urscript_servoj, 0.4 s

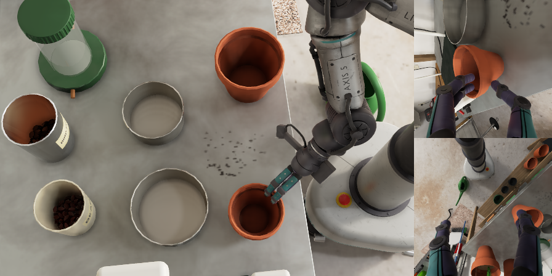R joints 148 -5 58 109 -31 -53 -16, 223 36 1192, 0 0 -100, 0 100 0, 83, tips 0 -50 96, 8 49 97, -8 49 97. L joints 96 3 -19 128 36 49 49, 185 384 976, 13 71 -69, -12 -68 -73, 21, tips 0 16 96, 8 -16 97, -8 -16 97. Torso joints 504. Camera 136 575 1767, 23 -23 -95, -77 -64 -4
servoj([2.5839, -0.0808, 1.0064, 1.9071, -0.5403, -0.9259, -0.2797]) # right
rq_move(0) # right
set_thumb([0.000, -0.050, 0.096]) # right
set_index([0.008, 0.049, 0.097]) # right
set_middle([-0.008, 0.049, 0.097]) # right
servoj([1.6793, 0.0546, -0.3305, 2.2260, 0.6252, 0.8637, 0.8502]) # left
rq_move(190) # left
set_thumb([0.000, 0.016, 0.096]) # left
set_index([0.008, -0.016, 0.097]) # left
set_middle([-0.008, -0.016, 0.097]) # left
set_torso([0.504])

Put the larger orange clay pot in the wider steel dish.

servoj([1.6398, 0.0718, -0.3307, 2.1762, 0.6231, 0.8576, 0.8459]) # left
rq_move(233) # left
set_thumb([0.000, 0.005, 0.093]) # left
set_index([0.008, -0.007, 0.095]) # left
set_middle([-0.008, -0.007, 0.095]) # left
